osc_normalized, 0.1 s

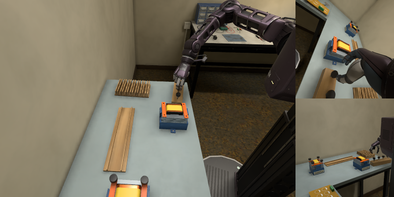R 454 -69 138, 3 0 -100, 18 98 0, 39, tips 13 14 104, 20 65 105, 5 65 105, -8 33 55, -18 33 50. Base. Camera 382 652 662, 25 -71 -66, -94 -34 1

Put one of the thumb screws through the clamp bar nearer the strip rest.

[0.010, 0.001, -0.063, 0.003, 0.010, -0.036, 0.04, 0.000, 0.000, 0.000, 0.000, 0.000, 0.000, 0.000, 0.000, 0.000, 0.000, 0.000, 0.000, 0.000, 0.000, 0.000, 0.000, 0.000, 0.000]
